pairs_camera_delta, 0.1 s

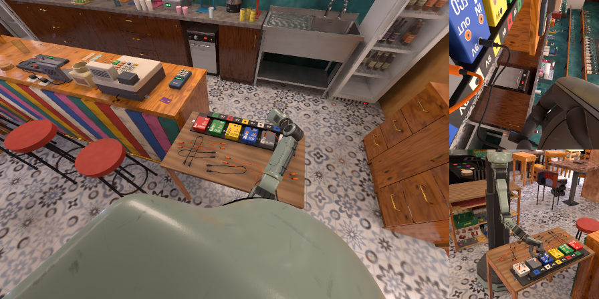R 331 -200 912, 53 -31 79, -77 -57 29, 0, tips 22 43 128, 25 68 130, 8 54 76, -13 51 68. Base. Head 38 57. Camera 817, 0 -55 -83

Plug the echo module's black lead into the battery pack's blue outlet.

position x=+24 y=+2 z=+26 rotation rx=+4.5 ry=+4.3 rz=-1.6 grip=+1 thumb thumb_x=+1 thumb_y=+6 thumb_z=-2 index index_x=+1 index_y=-5 index_z=-3 middle middle_x=+0 middle_y=-1 middle_z=+0 ring ring_x=+0 ring_y=-1 ring_z=+0 | base forward=+0 left=+0 turn_left=+0.0 | head pan=-0.1 tilt=+0.0
